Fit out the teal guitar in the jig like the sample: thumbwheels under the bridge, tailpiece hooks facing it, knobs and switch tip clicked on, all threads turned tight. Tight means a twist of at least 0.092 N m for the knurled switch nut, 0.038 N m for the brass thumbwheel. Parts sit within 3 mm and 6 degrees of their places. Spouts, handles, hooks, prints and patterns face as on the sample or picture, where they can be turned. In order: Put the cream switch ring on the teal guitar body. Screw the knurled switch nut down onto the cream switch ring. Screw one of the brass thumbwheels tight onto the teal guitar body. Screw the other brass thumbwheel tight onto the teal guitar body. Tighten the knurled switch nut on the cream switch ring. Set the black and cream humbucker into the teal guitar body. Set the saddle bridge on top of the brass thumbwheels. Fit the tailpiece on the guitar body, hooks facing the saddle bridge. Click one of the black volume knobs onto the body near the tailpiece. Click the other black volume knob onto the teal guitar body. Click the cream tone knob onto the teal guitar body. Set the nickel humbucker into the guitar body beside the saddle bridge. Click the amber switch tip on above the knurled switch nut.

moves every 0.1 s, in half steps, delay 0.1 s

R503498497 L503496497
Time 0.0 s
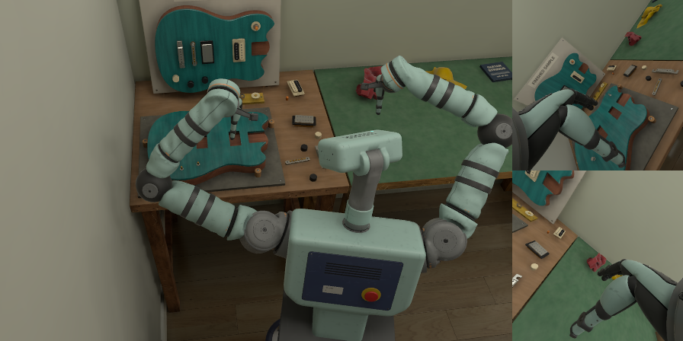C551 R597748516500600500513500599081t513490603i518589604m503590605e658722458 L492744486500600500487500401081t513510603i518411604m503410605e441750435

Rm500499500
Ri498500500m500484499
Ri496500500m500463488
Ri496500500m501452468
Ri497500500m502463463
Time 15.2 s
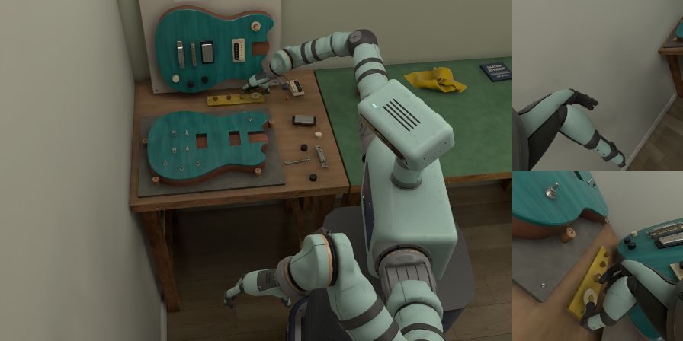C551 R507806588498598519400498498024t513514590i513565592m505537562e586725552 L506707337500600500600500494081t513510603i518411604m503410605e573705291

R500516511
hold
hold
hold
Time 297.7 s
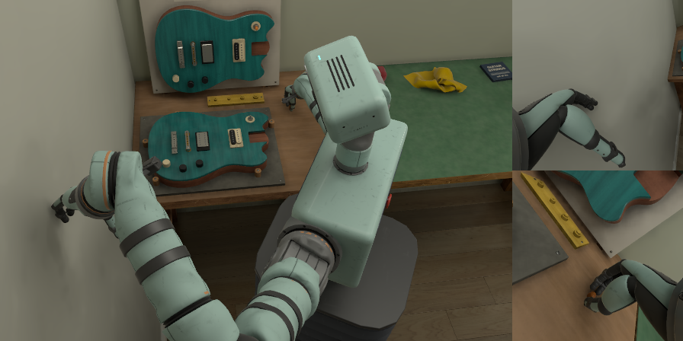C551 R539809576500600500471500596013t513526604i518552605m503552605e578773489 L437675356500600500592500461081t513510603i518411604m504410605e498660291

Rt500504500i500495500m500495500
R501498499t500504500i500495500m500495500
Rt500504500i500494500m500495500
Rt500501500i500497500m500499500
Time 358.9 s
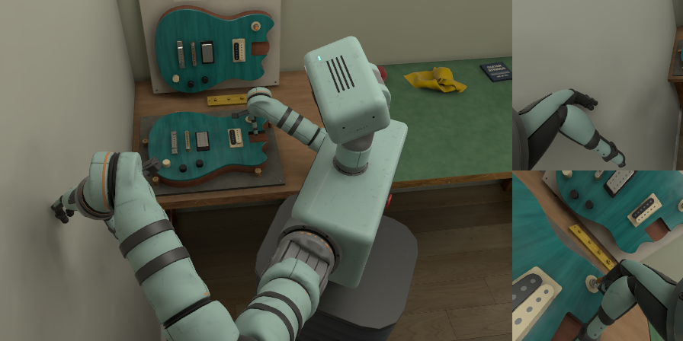C551 R505798544500600501493499600039t507478597i524526551m504534554e571774489 L437675355500600500592500461081t513510603i518411604m504410605e498660291

hold
R501498501
R501496501
R501494501
R501492501
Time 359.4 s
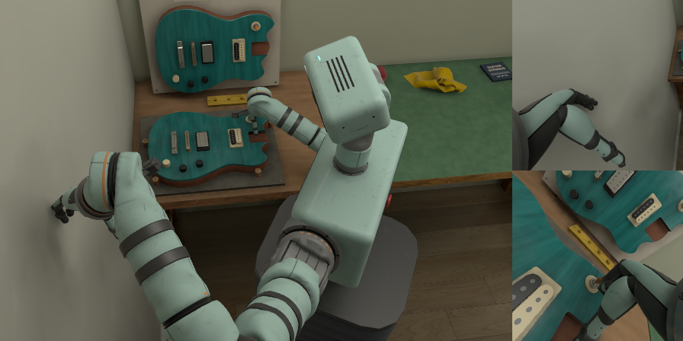C551 R505798544500600500493500600039t507478597i524526551m504534554e571774489 L437675355500600500592500461081t513510603i518411604m504410605e498660291

R503490500
R501490499
R500490500
R500492500
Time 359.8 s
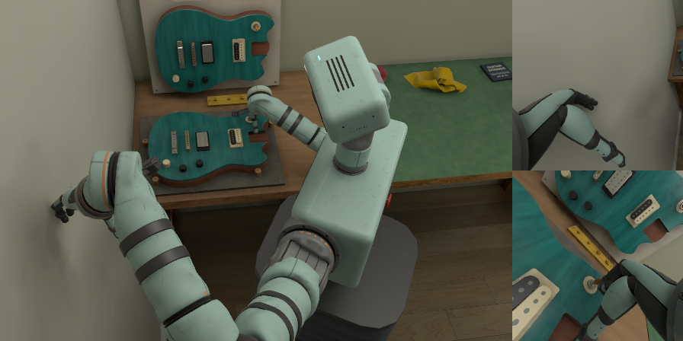C551 R505797545500600500493500600039t507478597i524526551m504534554e570774488 L437675356500600500592500461081t513510603i518411604m504410605e498660291

hold
R503496500
hold
hold
R500488500
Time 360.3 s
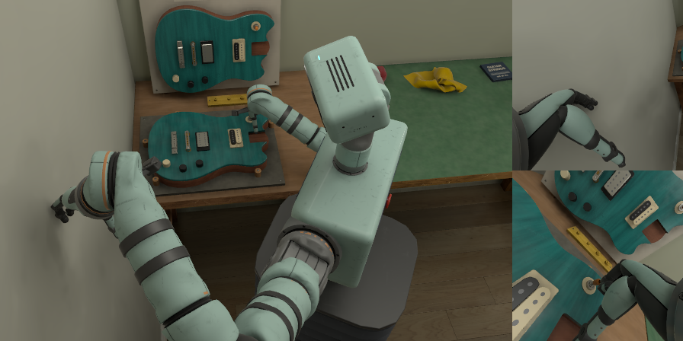C551 R505796545500600500493500600039t507478597i524526551m504534554e570774488 L437675356500600500592500461081t513510603i518411604m504410605e498660291

R500480500
R503474500
R503474500
R500478500e494498506
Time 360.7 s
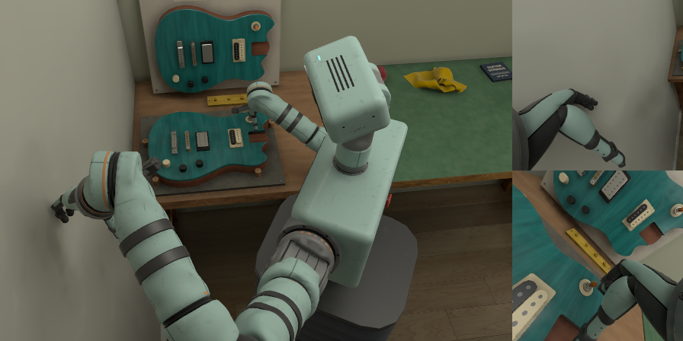C551 R505793545500600500493500600039t507478597i524526551m504534554e569774488 L437675356500600500592500461081t513510603i518411604m504410605e498660291

R501484501
hold
R503496500
hold
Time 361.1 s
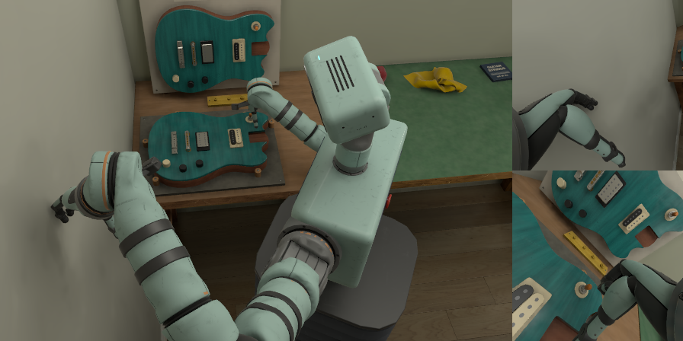C551 R505790545500600500493500600040t507478597i524526551m504534554e568773489 L437675356500600500592500461081t513510603i518411604m504410605e498660291

hold
Ri500500501
Rt514508505i497500515m500499505
Rt543533505i492520542m500503527
Rt557561492i493563546m499537551
Rt544582472i499592517m499586535
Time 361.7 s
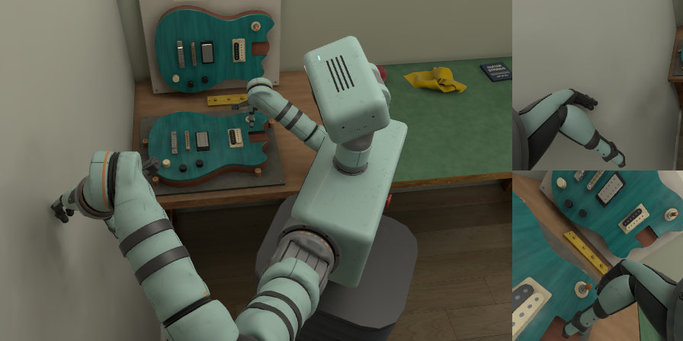C551 R505790545500600500493500600026t533492603i519530579m505532569e568773489 L437675356500600500592500461081t513510603i518411604m504410605e498660291

Rt504584460i503575495m499592507
Rt484558469i506540483
Rt482528484i504510492m500516491
Rt491506499i502488507m500495504
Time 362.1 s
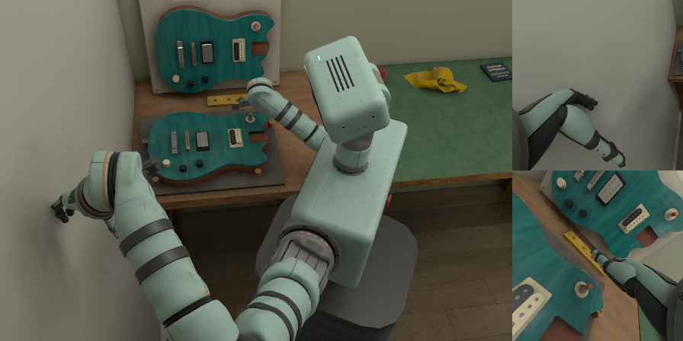C551 R505790545500600500493500600026t556581566i520615587m503624591e568773489 L437675356500600500592500461081t513510603i518411604m504410605e498660291

Rt498492509i499445511m500458517
Rt493482516i496422484m501422496
Rt482475518i496436460m501421463
Rt481479512i497470456m501449450
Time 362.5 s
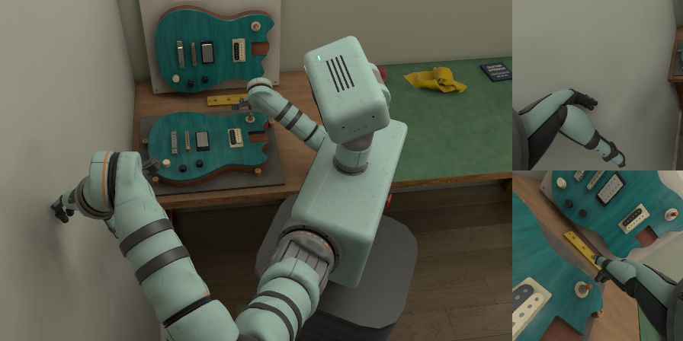C551 R505790545500600500493500600000t547573576i519550589m504565603e568773489 L437675356500600500592500461081t513510603i518411604m504410605e498660291

Rt485486508m500484464
Rt492495502i500500492
Rt498497501m500500494
Rt499498499m500501495
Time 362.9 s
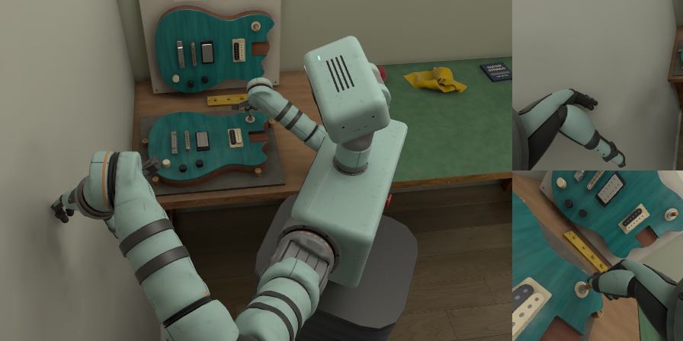C551 R505790545500600500493500600000t529557586i517535554m504533558e568773489 L437675356500600500592500461081t513510603i518411604m504410605e498660291

R501500499501500504500
R501506496501500507500
R503512494501500510500
R501516496501500510500
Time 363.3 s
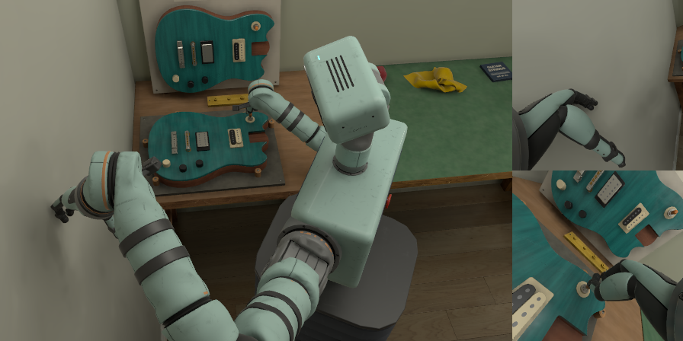C551 R504791544497600501493499600000t529555585i517535554m504534554e569774488 L437675356500600500592500461081t513510603i518411604m504410605e498660291

R501516496501500507500
R501514496501500504500
R500512497501500504500
R501510499
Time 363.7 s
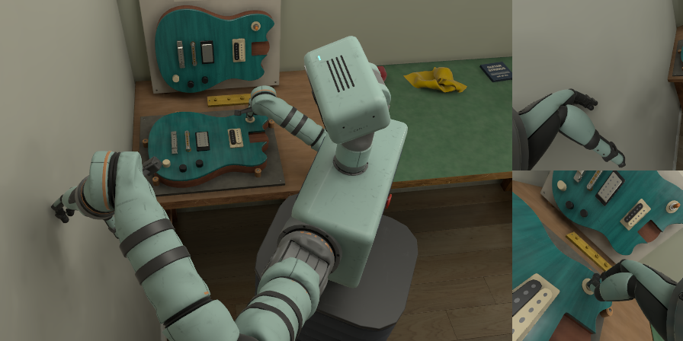C551 R504795543492600502493497600000t529555585i517535554m504534553e573774487 L437675356500600500592500461081t513510603i518411604m504410605e498660291

R501508501
R501504501
hold
R501500499
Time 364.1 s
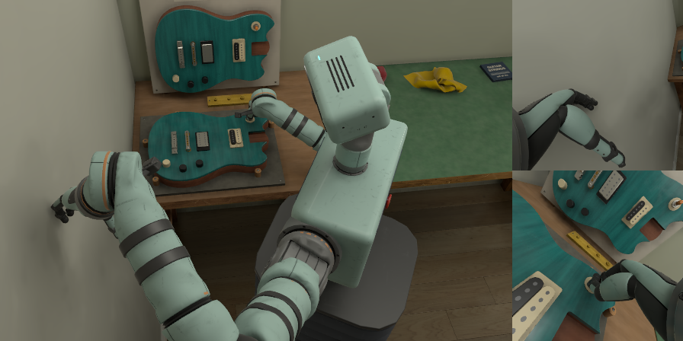C551 R504797543491600503493497600000t529555585i517535554m504534553e575774487 L437675356500600500592500461081t513510603i518411604m504410605e498660291

hold
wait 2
R501498501
R501500501
R503500500
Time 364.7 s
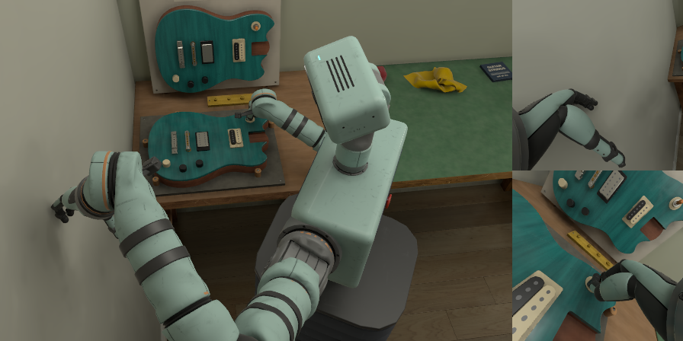C551 R504797543491600503493497600000t529555585i517535554m504534553e575774487 L437675356500600500592500461081t513510603i518411604m504410605e498660291

R503500500
R501500501
R501500501
hold
hold
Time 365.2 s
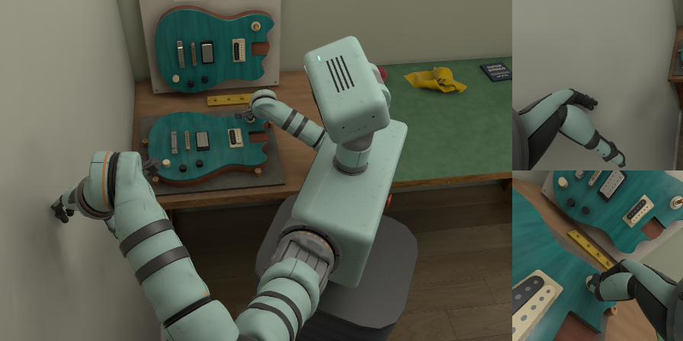C551 R504798543491600503493497600000t529555585i517535554m504534553e575774487 L437675355500600500592500461081t513510603i518411604m504410605e498660291

Rt499501501
R500500503
R501500504
R501500504
R501500504
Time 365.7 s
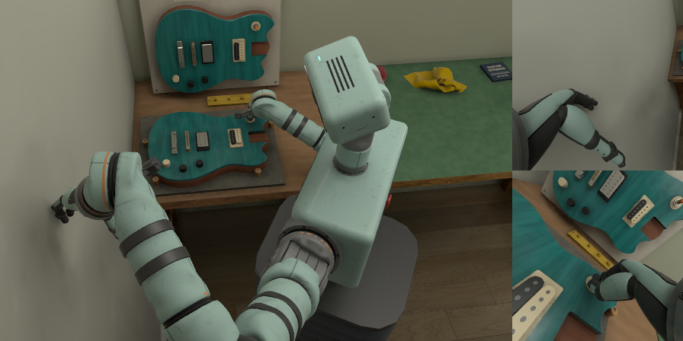C551 R504798544491600503493497600000t529555586i517535553m504534553e575774487 L437675355500600500592500461081t513510603i518411604m504410605e498660291

R501500504t499501499
R501502504i500501500
R501504504
hold
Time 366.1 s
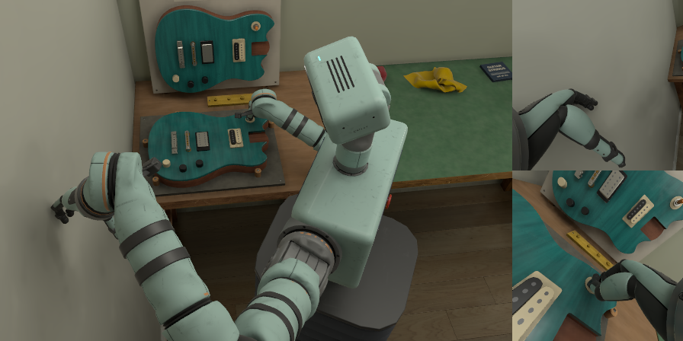C551 R504798544491600503493496600000t529555586i517535553m504534553e575774488 L437675355500600500592500461081t513510603i518411604m504410605e498660291

R500506503t499501499
R501508504
Rt500501498
hold
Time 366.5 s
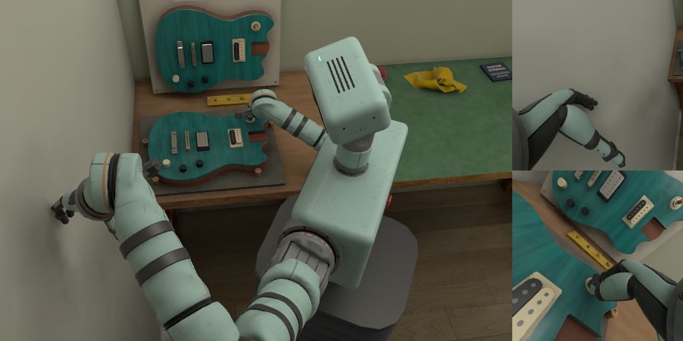C551 R504798544491600503493496600000t529555586i517536553m504534553e575774488 L437675355500600500592500461081t513510603i518411604m504410605e498660291

hold
R501504501499500501500t499501499i500499500
R501502501499500504500
R501498501497500506500
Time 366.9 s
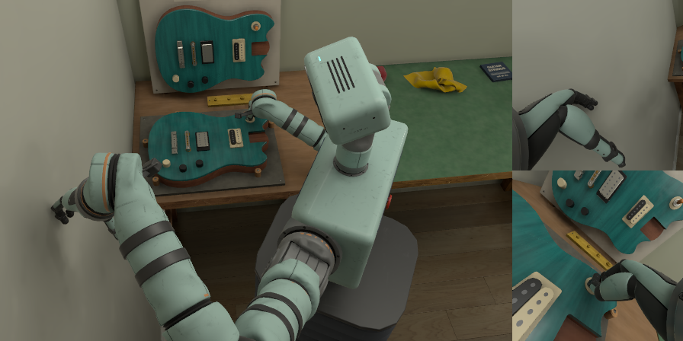C551 R504798544490599504493496600000t529555585i517536553m504534553e575774488 L437675355500600500592500461081t513510603i518411604m504410605e498660291

R500496500497500506500
R501490499499500507500
R501482499
R500472500500498503500t500501500e499496507
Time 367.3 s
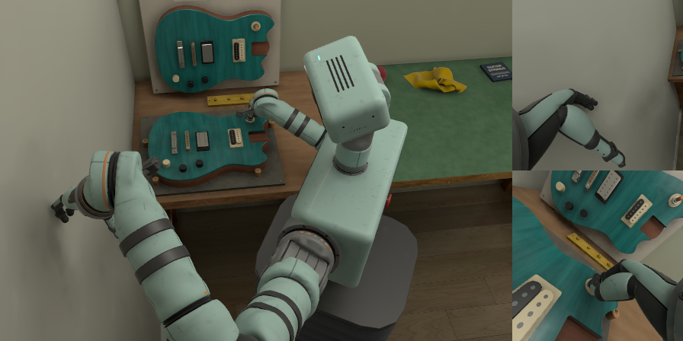C551 R504797544486599502493497600000t529555585i517535553m504534553e576774487 L437675356500600500592500461081t513510603i518411604m504410605e498660291

R499462499t500500501e494496508
R501456499e486498506
R503452500
R501458501
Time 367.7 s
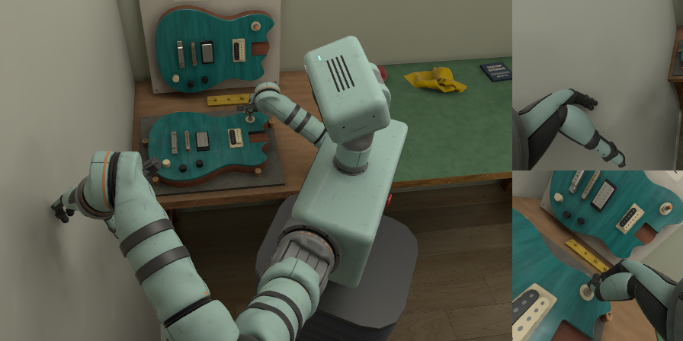C551 R504790544484599502492496600000t529555586i517535553m504534553e575773488 L437675356500600500592500461081t513510603i518411604m504410605e498660291

R501468501t500500499
R503482500
hold
hold
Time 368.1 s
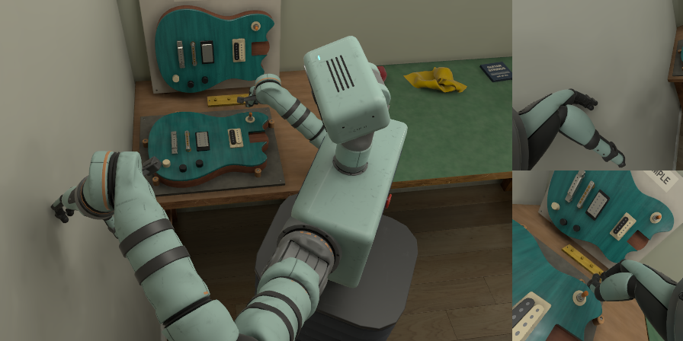C551 R504783544484599502492496600000t529554586i517535553m504534553e572774489 L437675356500600500592500461081t513510603i518411604m504410605e498660291

hold
R500498500
R500500500
R501510501
R503520503
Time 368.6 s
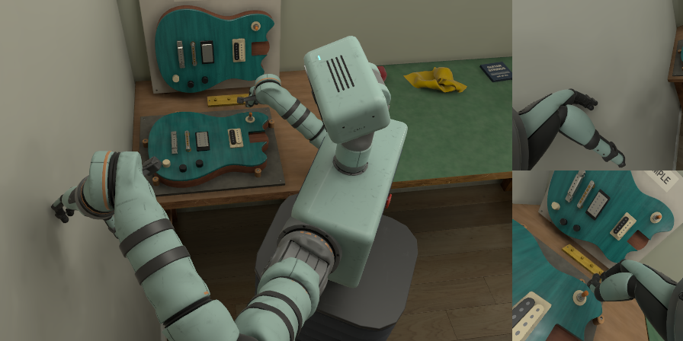C551 R504784544484599502492497600000t529554585i517535553m504534553e572774489 L437675356500600500592500461081t513510603i518411604m504410605e498660291

R501530504
R500536503
R501534501
R501528501e514498503
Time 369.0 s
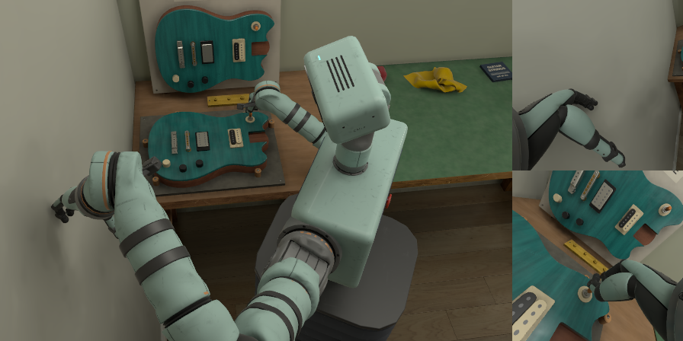C551 R503791545485599502492497600000t529554585i517535553m504534553e574774488 L437675356500600500592500461081t513510603i518411604m504410605e498660291

R501520501e511498506
R503516500e507498501
R503510500e504500499
R501506499e503500500
